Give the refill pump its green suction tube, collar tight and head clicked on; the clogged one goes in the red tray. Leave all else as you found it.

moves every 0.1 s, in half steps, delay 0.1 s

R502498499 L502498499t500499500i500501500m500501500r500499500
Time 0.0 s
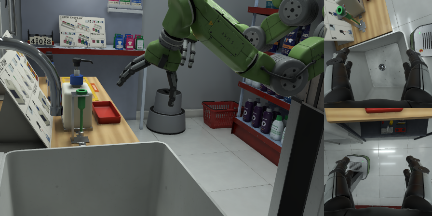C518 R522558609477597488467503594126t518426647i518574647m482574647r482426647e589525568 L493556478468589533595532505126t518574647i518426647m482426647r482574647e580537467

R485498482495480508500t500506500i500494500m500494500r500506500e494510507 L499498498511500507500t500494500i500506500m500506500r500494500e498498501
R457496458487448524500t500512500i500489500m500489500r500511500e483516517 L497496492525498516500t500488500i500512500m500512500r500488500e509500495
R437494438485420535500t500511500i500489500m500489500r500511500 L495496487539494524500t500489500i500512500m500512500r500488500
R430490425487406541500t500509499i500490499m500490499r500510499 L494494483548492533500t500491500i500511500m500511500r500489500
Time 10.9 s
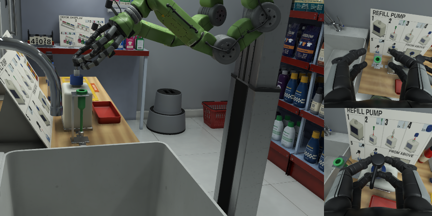C518 R428559563433558454444500583023t519481646i518521646m482505641r482495641e530533639 L448539528433567468457500590054t518535647i518465647m482465647r482535647e557535556

R501470502
R501456502
R501442504
R506448508
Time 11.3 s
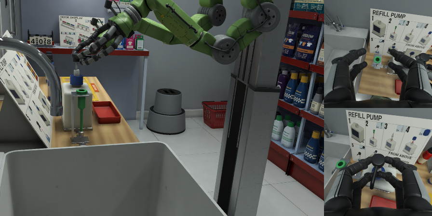C518 R427552563432557454444500583023t519482646i518521646m482505641r482495641e529531639 L447539528433567468457500590054t518535647i518465647m482465647r482535647e557535556

R502458521500504500500 L500498506501502496500
R494468542500510500500 L493500510502508488500
R487484569501518498500 L484504518503516478500
R482488595501522496500 L475506528503522470500
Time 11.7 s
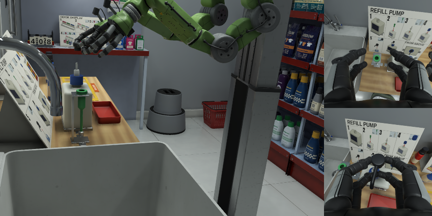C518 R426545572429558459450500587023t519482646i518521646m482505641r482495641e530530641 L446539530437573473463502593054t518535647i518465647m482465647r482535647e552533555

R480492613501526496500 L473504536505526464500
R482492620501528496500 L472502537504528459500
R482492620503530497500 L472502537505530457500
R482492620503530497500 L472502537506530458500
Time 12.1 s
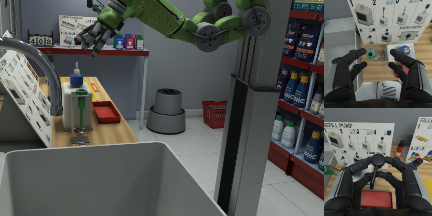C518 R421544596425560473467501595023t519482646i518521646m482505641r482495641e534530647 L440541538456589486484507598054t518535647i518465647m482465647r482535647e535522554

R481494619501530498500e509490517 L472504537506528458500e451464496
R480492621501530498500 L469506539506528458500
R481492618503530497500 L466510542505528457500
R481494611503528497500 L463512547505528462500
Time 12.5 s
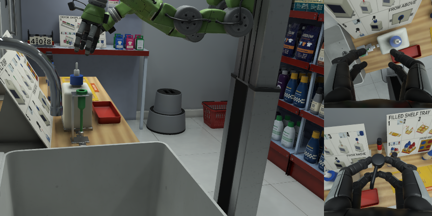C518 R417542622422562490488501599023t519482646i518521646m482505641r482495641e535529650 L434543546484599496507505600054t518535647i518465647m482465647r482535647e516508553

R484494593501522498500 L465516554505522470500
R489494570501516498500 L467516555503514482500
R496496541502512499500 L474518553500506492500
R503496518 L481516542
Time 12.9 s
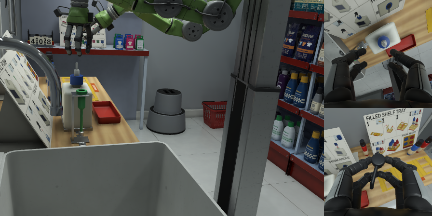C518 R413542637422563500500501600023t519482646i518521646m482505641r482495641e534528652 L426547558501600500519500598054t518535647i518465647m482465647r482535647e502499557

R505498504 L488510526501500502500
L497504510
hold
hold
